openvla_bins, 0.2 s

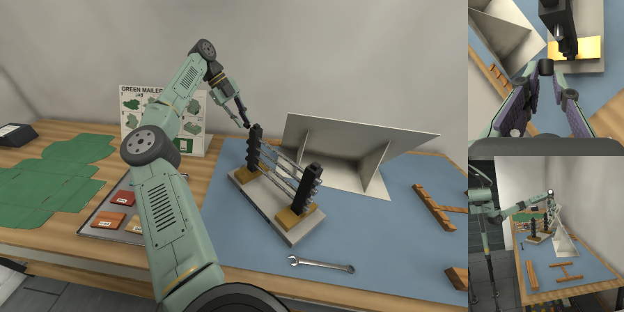R 31 -126 643, 54 77 35, -77 62 -17, 19. Base. Camera 560, 0 -75 -66

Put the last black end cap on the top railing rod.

126 139 125 124 130 127 0 128 128 128
